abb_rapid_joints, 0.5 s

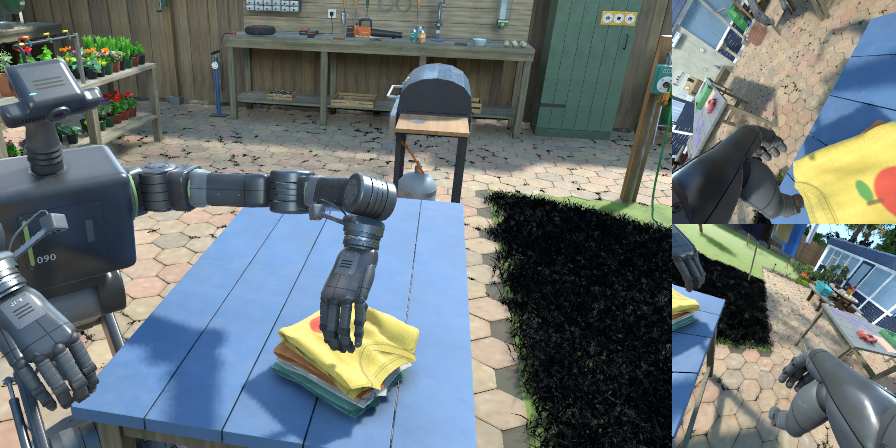R joints 113 35 -80 88 -99 71 -137, 612 -87 211, 0 18 -98, 96 28 5, 36, tips 15 22 124, 21 72 125, 4 72 125, -12 73 121, -27 74 109. L joints 107 40 -75 50 103 -83 -60, 666 320 163, 13 16 -98, -38 92 10, 64, tips 15 -7 124, 21 -86 125, 4 -86 125, -13 -87 122, -27 -84 110. Torso joints 171. Base. Camera 1277 -154 708, -74 53 -42, 58 82 2
T_ROB_R: MoveAbsJ [112.7,34.7,-79.8,88.1,-98.7,70.7,-136.9], vmax, fine, tool0;
T_ROB_R: g_MoveTo 35.7;
T_ROB_R: Set_thumb [15.2,21.6,124.1];
T_ROB_R: Set_index [20.8,72.3,125.0];
T_ROB_R: Set_middle [4.0,72.3,125.1];
T_ROB_R: Set_ring [-12.4,72.6,121.4];
T_ROB_R: Set_little [-27.5,74.4,109.2];
T_ROB_L: MoveAbsJ [107.0,39.6,-74.5,49.6,102.7,-83.4,-60.0], vmax, fine, tool0;
T_ROB_L: g_MoveTo 63.9;
T_ROB_L: Set_thumb [15.0,-7.2,124.4];
T_ROB_L: Set_index [20.9,-86.0,125.4];
T_ROB_L: Set_middle [3.7,-86.2,125.5];
T_ROB_L: Set_ring [-12.9,-86.9,121.7];
T_ROB_L: Set_little [-26.6,-84.5,110.5];
Set_torso [171.2];
Set_base [0.0,0.0,0.0];

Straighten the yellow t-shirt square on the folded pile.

T_ROB_R: MoveAbsJ [112.7,34.7,-79.8,88.2,-98.7,70.7,-136.9], vmax, fine, tool0;
T_ROB_R: g_MoveTo 35.9;
T_ROB_R: Set_thumb [15.5,21.7,124.1];
T_ROB_R: Set_middle [4.1,72.3,125.1];
T_ROB_R: Set_ring [-13.1,72.2,121.8];
T_ROB_R: Set_little [-27.3,74.2,109.0];
T_ROB_L: MoveAbsJ [104.7,31.9,-75.6,39.1,102.0,-87.0,-65.4], vmax, fine, tool0;
T_ROB_L: g_MoveTo 64.4;
T_ROB_L: Set_thumb [15.1,-6.9,124.4];
T_ROB_L: Set_index [20.8,-85.4,125.4];
T_ROB_L: Set_middle [3.7,-85.6,125.5];
T_ROB_L: Set_ring [-12.8,-86.3,121.7];
T_ROB_L: Set_little [-26.6,-87.5,109.5];
